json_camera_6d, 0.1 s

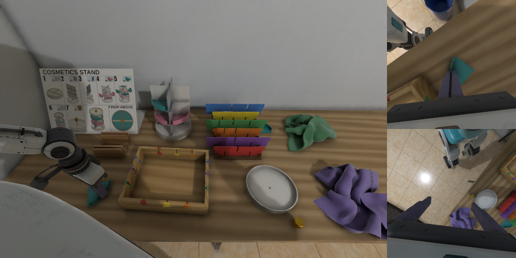R 368 173 163, 0 72 69, -45 -62 64, 128. L -321 221 578, 0 72 69, -91 -28 30, 4. Base. Camera 582, 0 -72 -69
{"right": {"position": [0.368, 0.173, 0.163], "rotation": [-0.891, 0.315, -0.328, -0.455, -0.616, 0.644], "gripper": 0.128}, "left": {"position": [-0.321, 0.221, 0.578], "rotation": [-0.410, 0.632, -0.657, -0.912, -0.282, 0.298], "gripper": 0.004}, "base": [0.000, 0.000, 0.000]}

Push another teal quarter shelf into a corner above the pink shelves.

{"right": {"position": [0.368, 0.173, 0.163], "rotation": [-0.891, 0.315, -0.328, -0.455, -0.616, 0.644], "gripper": 0.128}, "left": {"position": [-0.320, 0.212, 0.569], "rotation": [-0.418, 0.630, -0.655, -0.908, -0.287, 0.303], "gripper": 0.000}, "base": [0.000, 0.000, -0.001]}
